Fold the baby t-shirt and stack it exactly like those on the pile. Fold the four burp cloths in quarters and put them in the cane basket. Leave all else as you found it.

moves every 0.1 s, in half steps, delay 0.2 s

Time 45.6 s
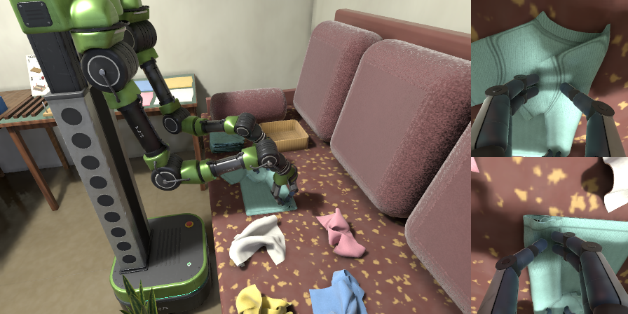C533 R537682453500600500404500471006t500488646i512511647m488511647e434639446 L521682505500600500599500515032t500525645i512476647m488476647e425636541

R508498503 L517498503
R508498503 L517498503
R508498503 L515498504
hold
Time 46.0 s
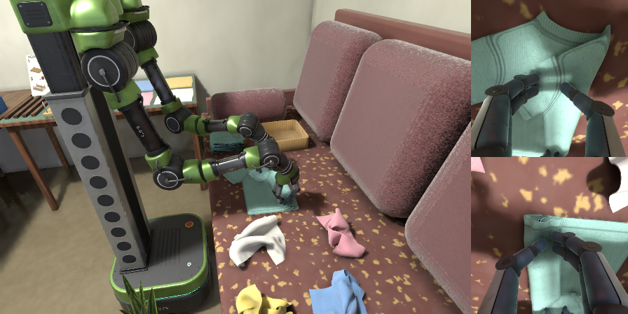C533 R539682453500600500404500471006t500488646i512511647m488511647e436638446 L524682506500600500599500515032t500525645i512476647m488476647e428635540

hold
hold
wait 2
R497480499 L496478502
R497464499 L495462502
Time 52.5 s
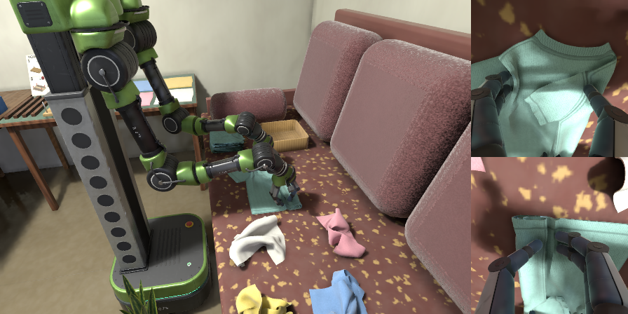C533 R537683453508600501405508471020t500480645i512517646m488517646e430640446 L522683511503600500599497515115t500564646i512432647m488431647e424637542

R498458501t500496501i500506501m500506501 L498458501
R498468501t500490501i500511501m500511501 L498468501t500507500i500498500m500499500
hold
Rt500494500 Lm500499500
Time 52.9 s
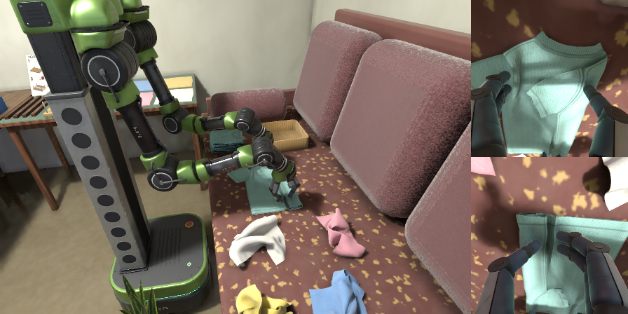C533 R537677453508600501405508471029t500476646i512522647m488522647e431640446 L522677511504600500599496515117t500566646i512432647m488431647e424637542

hold
hold
hold
R485476496499500503500t500505500i500494500m500494500 L483476497501500502500t500493500i500508500m500509500
R474454490497500508500 L467454495500500504500t500489500i500512500m500512500
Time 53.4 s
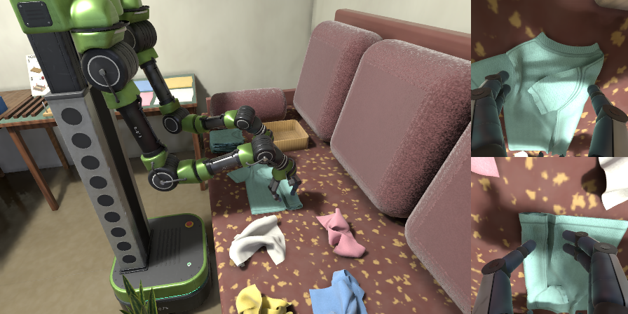C533 R537676453508600501405508471041t500470646i512528647m488528647e431640446 L522676511504600500599496515124t500571646i512430647m488430647e424636542

R462436484497500512500t500506500i500494500 L453438493t500490500i500511500m500511500
R455432483498500514500t500504499i500497499m500497499 L444434492498500505500t500490500i500511500m500511500
R442442483499500512500t500508497i500494498m500493498 L429442488t500490500i500511500m500512500
R427454480t500501500i500499500m500499500 L413454482t500490500i500511500m500511500
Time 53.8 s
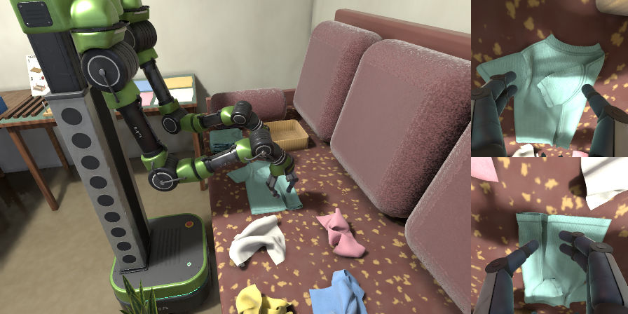C533 R533669451504600500404504471029t500476646i512522647m488523647e431640446 L517669510502600500599498515101t500560646i512442647m488442647e423637542

R414464480i500501501 L400462477t500490500i500511500m500511500
R414468480 L398468478t500490499i500511500m500512500
R436476485 L425478486t500490499i500512500m500512500
L459488492t500489500i500512500m500512500
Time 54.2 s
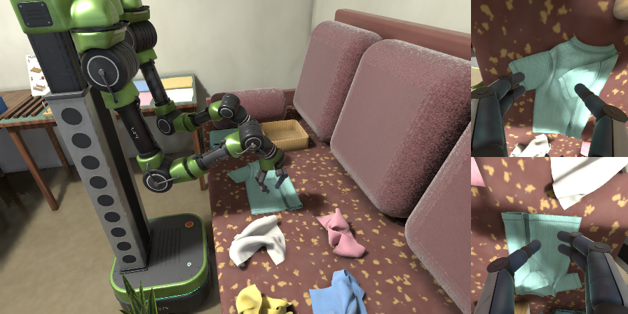C533 R520661448500600500404500471026t500478645i512521647m488521647e424641445 L501661507501600499599499515071t500546646i512457647m488458647e414639544

L486496498t500488500i500512500m500512500
R496500502 Lt500488500i500511500m500511500
Lt500489500i500506500m500506500
R496498502 Lt500495500i500505500m500504500
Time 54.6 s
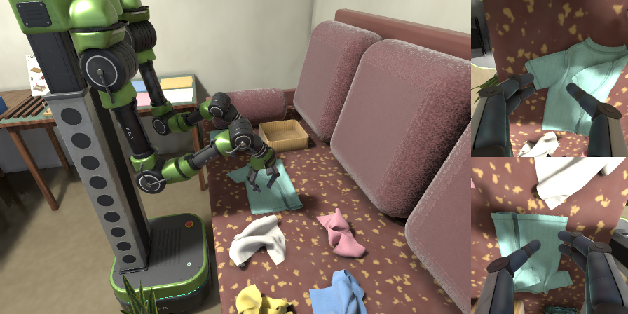C533 R516660447500600500404500471026t500478645i512521647m488521647e421641445 L496660506501600500599499515047t500534646i512470647m488471647e412640545

Li500502499
Lt500495499i500506499m500506499
Lt500498500i500501500m500501500
Lm500499500
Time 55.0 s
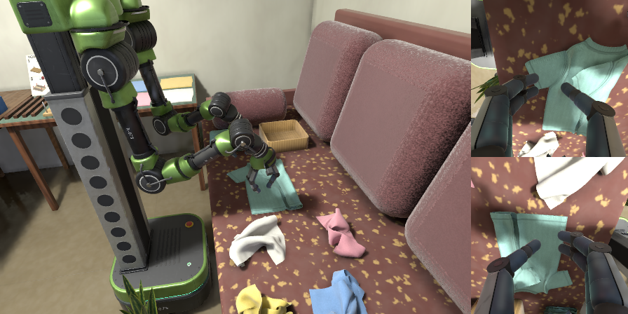C533 R516660447500600500404500471026t500478645i512521647m488521647e421641445 L496660506500600500599500515032t500526645i512476646m488477647e412640545

hold
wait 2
R488528499t500502499i500498499m500498499 L486528493t500497499i500502499m500502499
R480556496t500506498i500495498m500495498 L472556486t500494498i500505499m500505499
R472580495t500502500i500498500m500498500 L460582481t500498500i500501500m500501500
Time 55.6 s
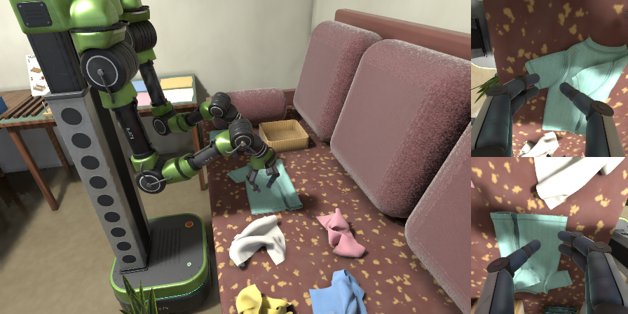C533 R516660447500600500404500471026t500478645i512521647m488521646e421641445 L496661505500600499599500515030t500524645i512477647m488476646e412640545

R472584495t500505499i500496499m500496499 L460586479t500497499i500503499m500503499
R477574497t500508497i500493498m500493498 L471574485t500502501i500498501m500499501
R487560499t500498501i500501501m500501501 L483558492
R496548500 L492546497i500498501
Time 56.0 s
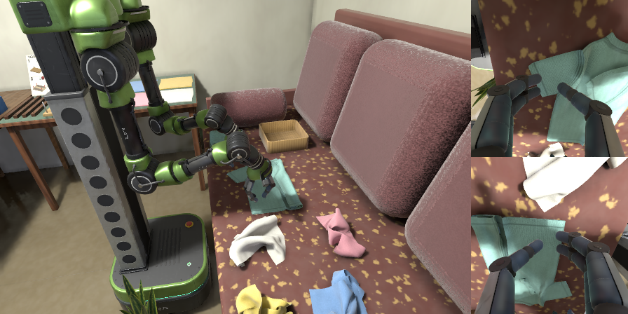C533 R512673446500600500404500471014t500485644i512516645m488515645e412642445 L490674502500600500599500515024t500521644i512480646m488479646e405641548

R498540501 L497540499
R498530501 L498532501
R498522501i500501500 L498522501
R498516501 L498516501
